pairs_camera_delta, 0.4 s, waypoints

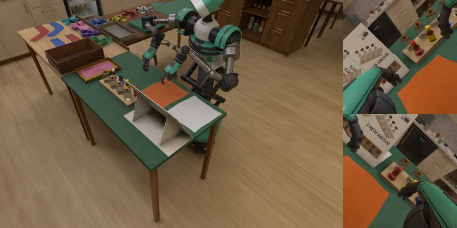R -143 -329 1542, -1 72 69, -65 52 -56, 79, tips 15 0 124, 24 94 126, 6 94 126, -10 40 66, -22 39 60. L -13 -222 1433, -2 72 69, 85 -35 39, 80, tips 15 1 124, 23 -94 126, 6 -94 125, -10 -40 66, -22 -39 60. Base. Camera 1792, 2 -72 -69

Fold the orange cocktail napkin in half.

R: position x=-2 y=+1 z=+1 rotation rx=-0.2 ry=+0.2 rz=+0.0 grip=+1 thumb thumb_x=+0 thumb_y=+0 thumb_z=+0 index index_x=+0 index_y=+0 index_z=+0 middle middle_x=+0 middle_y=+0 middle_z=-1 ring ring_x=+0 ring_y=+0 ring_z=+0 little little_x=+0 little_y=+0 little_z=+0 | L: position x=-2 y=+0 z=+0 rotation rx=-0.1 ry=+0.1 rz=-0.1 grip=-1 thumb thumb_x=+0 thumb_y=+0 thumb_z=+0 index index_x=+1 index_y=+0 index_z=+1 middle middle_x=+0 middle_y=+0 middle_z=+0 ring ring_x=+0 ring_y=+1 ring_z=-1 little little_x=+0 little_y=+0 little_z=+0 | base forward=-10 left=+17 turn_left=+1.7
